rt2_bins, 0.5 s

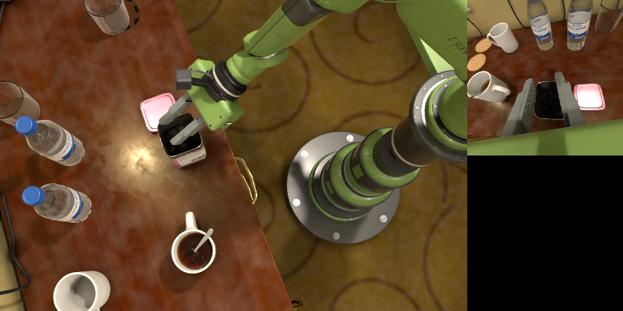R 490 -156 164, 80 14 -58, 17 -98 0, 32. Camera 447 79 935, -6 -20 -98, -94 35 -1

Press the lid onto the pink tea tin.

0 125 50 98 130 120 98 177
